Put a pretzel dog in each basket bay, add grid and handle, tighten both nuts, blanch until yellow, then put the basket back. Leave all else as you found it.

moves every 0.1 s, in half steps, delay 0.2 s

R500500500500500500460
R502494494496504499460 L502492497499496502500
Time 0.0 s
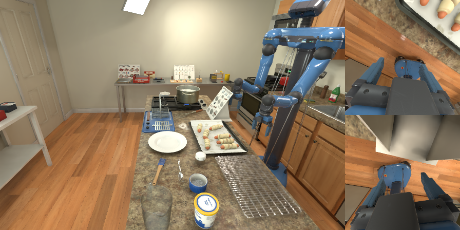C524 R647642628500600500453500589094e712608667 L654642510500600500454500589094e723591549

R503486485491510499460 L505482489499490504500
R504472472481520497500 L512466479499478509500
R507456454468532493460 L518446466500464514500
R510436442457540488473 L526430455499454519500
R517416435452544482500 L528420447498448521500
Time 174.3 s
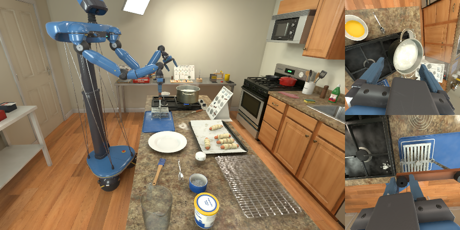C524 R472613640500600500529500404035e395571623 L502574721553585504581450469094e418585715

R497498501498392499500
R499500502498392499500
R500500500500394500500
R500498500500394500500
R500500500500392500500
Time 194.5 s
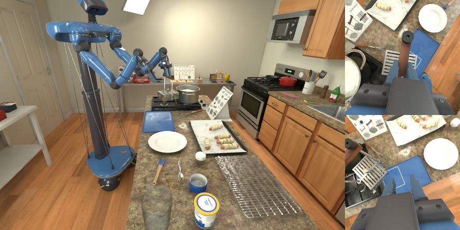C524 R466575589553585492486500401040e383586600 L494575633525587458415500448023e421576682

L545458580498476499500
L542468585499478497500
L538474588499478497500
L535478588500480500500
L531482590500482500500
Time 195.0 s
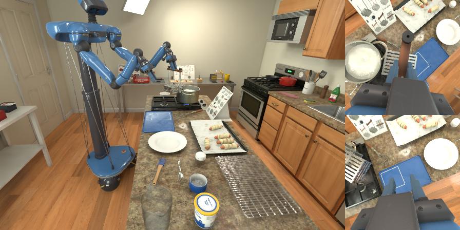C524 R466575590553585492486500401040e383586600 L507565654536587466430500428023e429569689

L528490591501484498500
L527492593499486497500
L524494593498486499500
L522498594500486500500
L523498592500488500500
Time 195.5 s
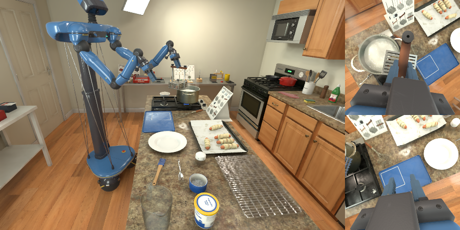C524 R466575590553585493486500401040e383586600 L517563679541587471443500418023e434566701

L524498590501488498500
L520498581501490498500
L517498569500490500500
L511496548
L506494528501496498500
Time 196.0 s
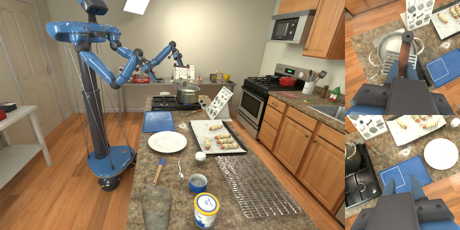C524 R466575590553585492486500401040e383586600 L524565704544587476452500412023e436564713

L499492512
hold
hold
hold
hold
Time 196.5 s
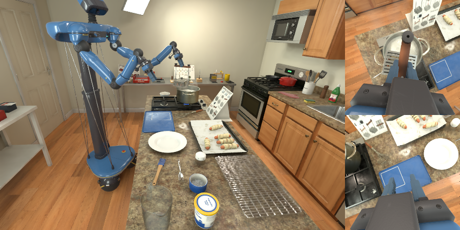C524 R466575590553585492486500401040e383586600 L526566709544587478455500411023e436563717

hold
L493490500
L491488499
hold
hold
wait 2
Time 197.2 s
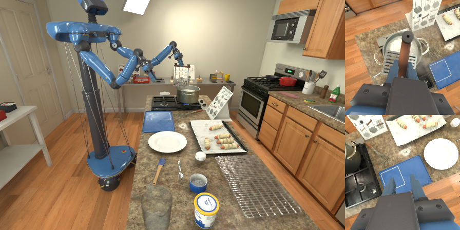C524 R466575590553585492486500401040e383586600 L526565709544587478455500411023e436563717

L505492496
L517492489
L532492481498500499500
L547494473
L552496470
L550498471
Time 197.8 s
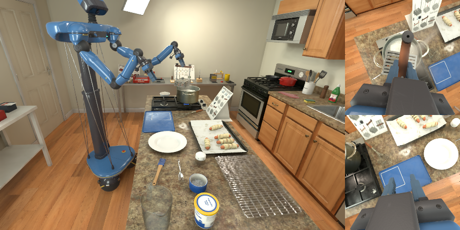C524 R466575590553585492486500401040e383586601 L530565707544587477455500411023e438559716

L536512478
L519528486
L503546495
L497552501
L493550503
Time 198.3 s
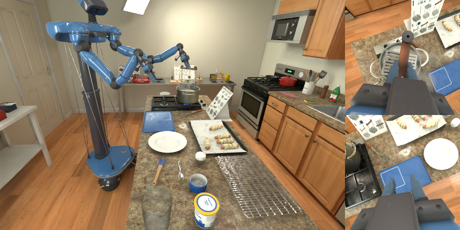C524 R466575590553585492486500401040e383586600 L543570700545587477455500411023e442550712

L494542501
L496540499
L494538498
L494536498
L496536499
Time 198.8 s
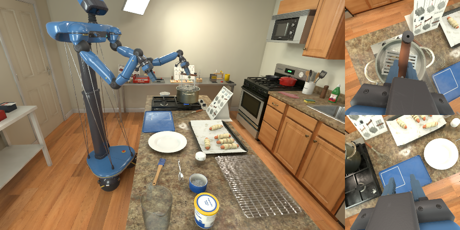C524 R466575590553585492486500401040e383586601 L543586700545587477455500411023e440557712

L494536501
L494532501
L494524501
L496516499
L496510499
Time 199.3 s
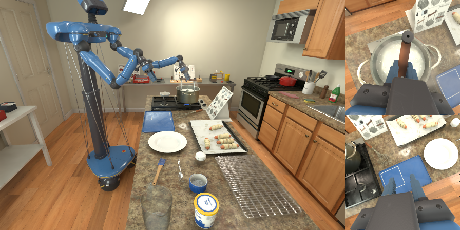C524 R466575590553585492486500401040e383586600 L543598700545587477455500411023e438561712

L496506499
L496500499
hold
hold
hold
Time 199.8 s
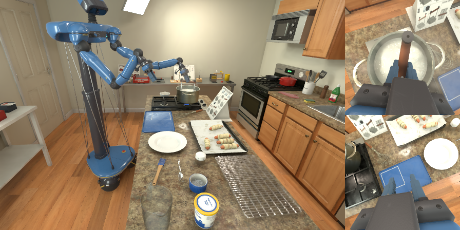C524 R466575590553585492486500401040e383586600 L543603700544587477455500411023e437562712

hold
hold
hold
hold
hold
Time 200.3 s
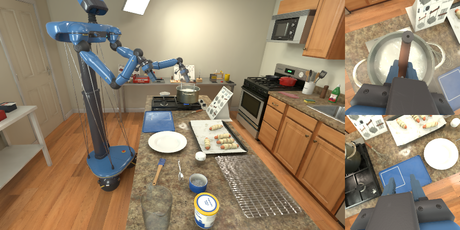C524 R466575590553585492486500401040e383586600 L543603700544587477455500411023e437562712

hold
hold
hold
hold
hold
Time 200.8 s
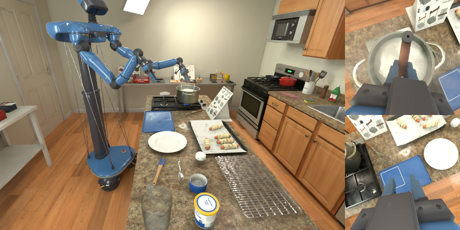C524 R466575590553585492486500401040e383586600 L543603700544587477455500411023e437562712

hold
hold
hold
hold
hold
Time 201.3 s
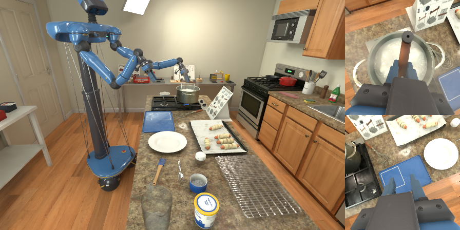C524 R466575590553585492486500401040e383586600 L543603700544587477455500411023e437562712

hold
hold
L497492501
hold
hold
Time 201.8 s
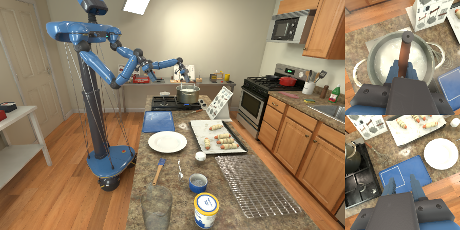C524 R466575590553585492486500401040e383586600 L543603700544587477455500411023e437562712

hold
hold
hold
hold
hold
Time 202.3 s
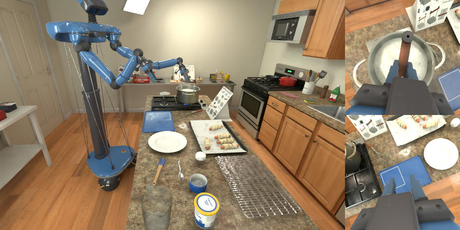C524 R466575590553585492486500401040e383586600 L543603700544587477455500411023e437562712

hold
hold
hold
hold
hold
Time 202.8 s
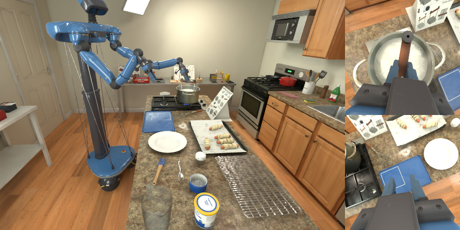C524 R466575590553585492486500401040e383586600 L543603700544587477455500411023e437562712

hold
hold
hold
hold
hold
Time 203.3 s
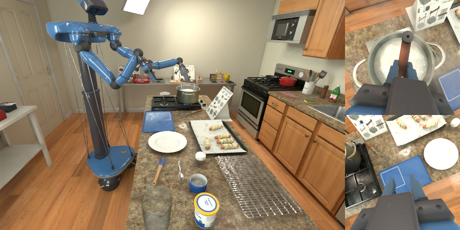C524 R466575590553585492486500401040e383586600 L543603700544587477455500411023e437562712

hold
hold
hold
hold
hold
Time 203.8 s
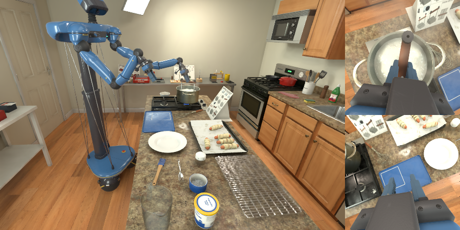C524 R466575590553585492486500401040e383586600 L543603700544587477455500411023e437562712

hold
hold
hold
hold
hold
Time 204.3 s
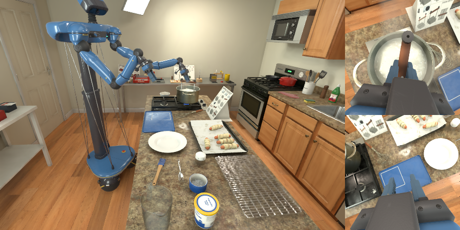C524 R466575590553585492486500401040e383586600 L543603700544587477455500411023e437562712

hold
hold
hold
hold
hold
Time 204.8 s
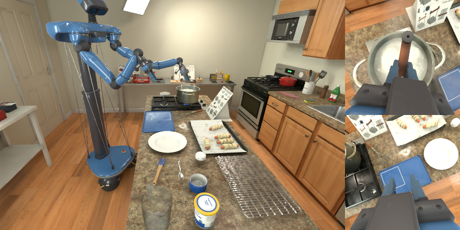C524 R466575590553585492486500401040e383586600 L543603700544587477455500411023e437562712

hold
hold
hold
hold
hold
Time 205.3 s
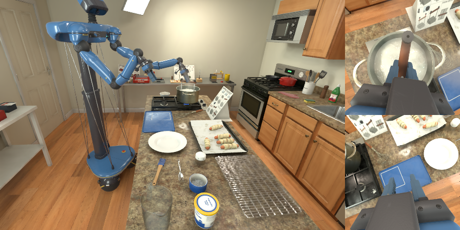C524 R466575590553585492486500401040e383586600 L543603700544587477455500411023e437562712

hold
hold
hold
hold
hold
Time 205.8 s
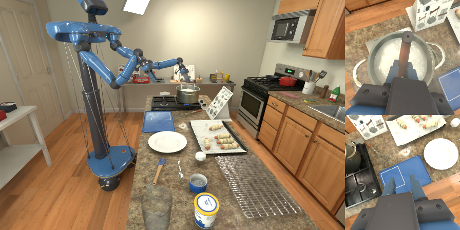C524 R466575590553585492486500401040e383586600 L543603700544587477455500411023e437562712

hold
hold
hold
hold
hold
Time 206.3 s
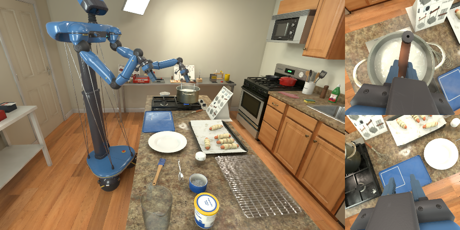C524 R466575590553585492486500401040e383586600 L543603700544587477455500411023e437562712

hold
hold
hold
hold
hold
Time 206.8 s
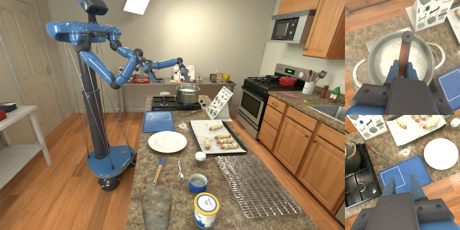C524 R466575590553585492486500401040e383586600 L543603700544587477455500411023e437562712

hold
hold
hold
hold
hold
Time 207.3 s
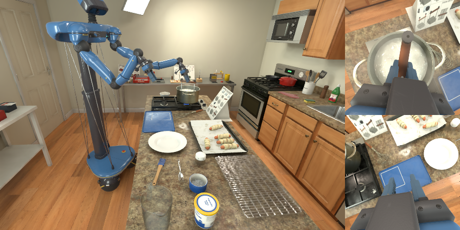C524 R466575590553585492486500401040e383586600 L543603700544587477455500411023e437562712

hold
hold
hold
hold
hold
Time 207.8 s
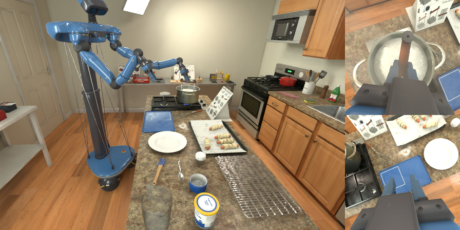C524 R466575590553585492486500401040e383586600 L543603700544587477455500411023e437562712

hold
hold
hold
hold
hold
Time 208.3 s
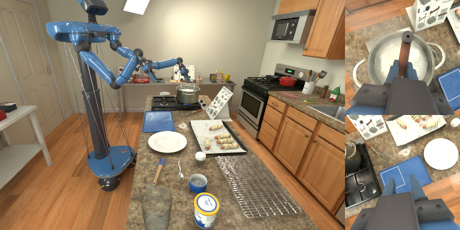C524 R466575590553585492486500401040e383586600 L543603700544587477455500411023e437562712

hold
hold
hold
hold
hold
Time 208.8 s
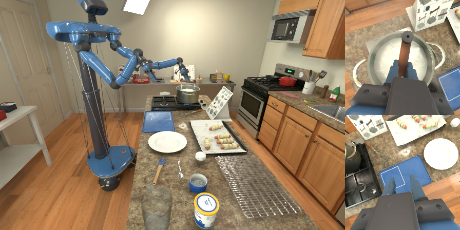C524 R466575590553585492486500401040e383586600 L543603700544587477455500411023e437562712

hold
hold
hold
hold
hold
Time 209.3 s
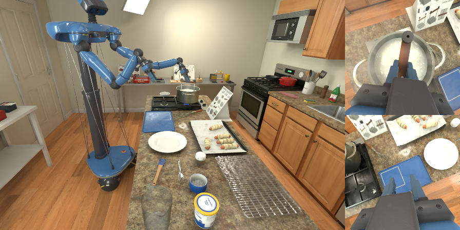C524 R466575590553585492486500401040e383586600 L543603700544587477455500411023e437562712

hold
hold
hold
hold
hold
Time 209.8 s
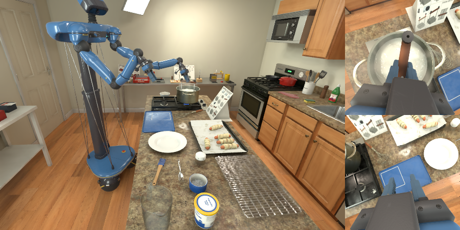C524 R466575590553585492486500401040e383586600 L543603700544587477455500411023e437562712

hold
hold
hold
hold
hold
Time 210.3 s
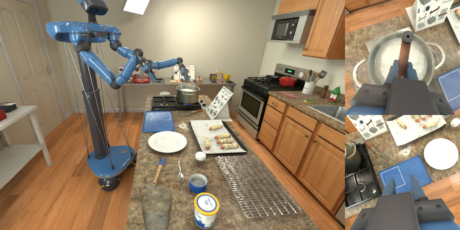C524 R466575590553585492486500401040e383586600 L543603700544587477455500411023e437562712

hold
hold
hold
hold
hold
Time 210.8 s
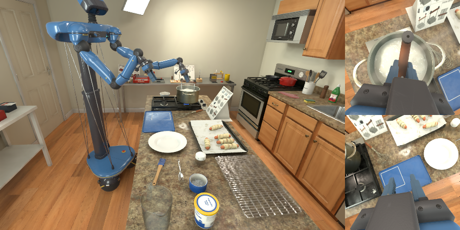C524 R466575590553585492486500401040e383586600 L543603700544587477455500411023e437562712

hold
hold
hold
hold
hold
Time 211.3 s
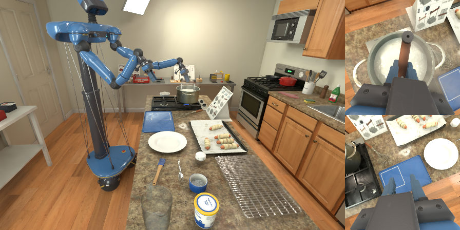C524 R466575590553585492486500401040e383586600 L543603700544587477455500411023e437562712

hold
hold
hold
hold
hold
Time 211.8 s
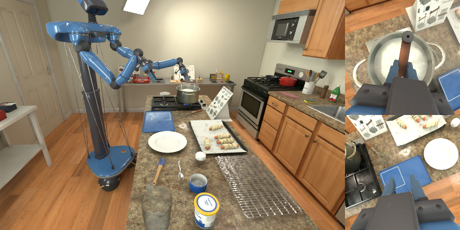C524 R466575590553585492486500401040e383586600 L543603700544587477455500411023e437562712

hold
hold
hold
hold
hold
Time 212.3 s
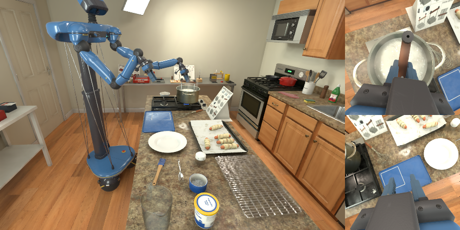C524 R466575590553585492486500401040e383586600 L543603700544587477455500411023e437562712

hold
hold
hold
hold
hold
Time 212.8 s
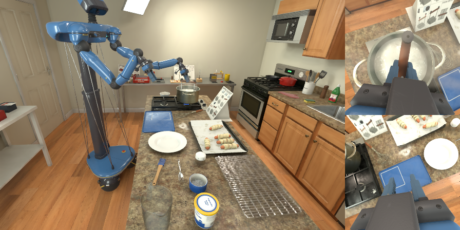C524 R466575590553585492486500401040e383586600 L543603700544587477455500411023e437562712

hold
hold
hold
hold
hold
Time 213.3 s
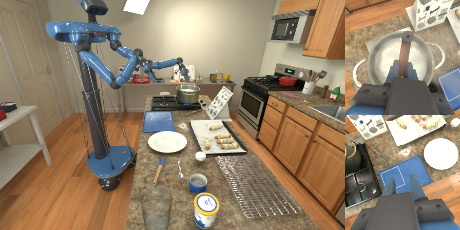C524 R466575590553585492486500401040e383586600 L543603700544587477455500411023e437562712

hold
hold
hold
hold
hold
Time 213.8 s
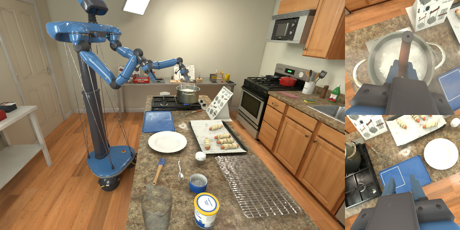C524 R466575590553585492486500401040e383586600 L543603700544587477455500411023e437562712

hold
hold
hold
hold
hold
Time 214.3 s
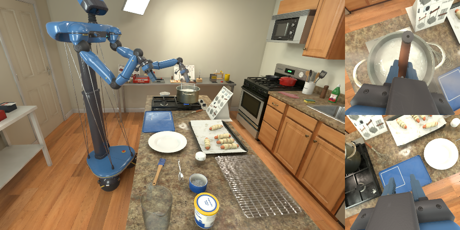C524 R466575590553585492486500401040e383586600 L543603700544587477455500411023e437562712

hold
hold
hold
hold
hold
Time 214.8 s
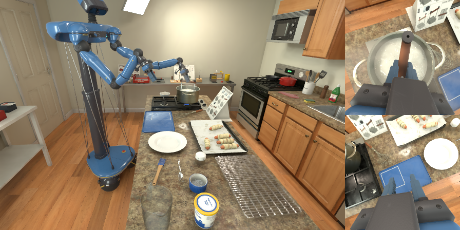C524 R466575590553585492486500401040e383586600 L543603700544587477455500411023e437562712

hold
hold
hold
hold
hold
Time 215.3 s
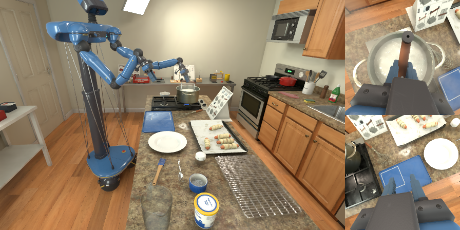C524 R466575590553585492486500401040e383586600 L543603700544587477455500411023e437562712

hold
hold
hold
hold
hold
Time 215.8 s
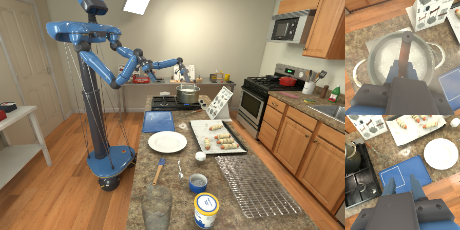C524 R466575590553585492486500401040e383586600 L543603700544587477455500411023e437562712

hold
hold
hold
hold
hold
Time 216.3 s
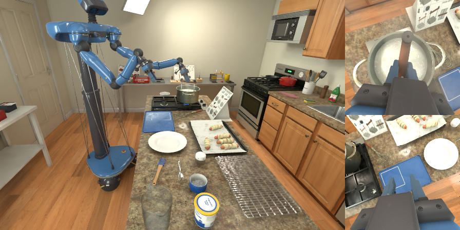C524 R466575590553585492486500401040e383586600 L543603700544587477455500411023e437562712

hold
hold
hold
hold
hold
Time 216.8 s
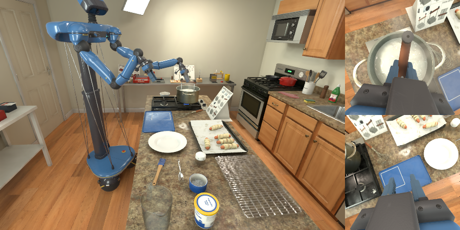C524 R466575590553585492486500401040e383586600 L543603700544587477455500411023e437562712

hold
hold
hold
hold
hold
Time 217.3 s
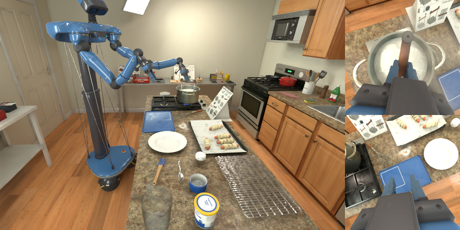C524 R466575590553585492486500401040e383586600 L543603700544587477455500411023e437562712

hold
hold
hold
hold
hold
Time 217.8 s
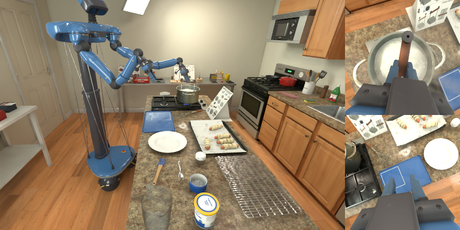C524 R466575590553585492486500401040e383586600 L543603700544587477455500411023e437562712

hold
hold
hold
hold
hold
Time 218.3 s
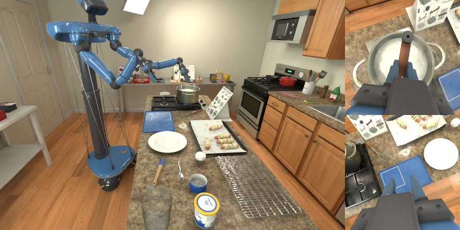C524 R466575590553585492486500401040e383586600 L543603700544587477455500411023e437562712

hold
hold
hold
hold
hold
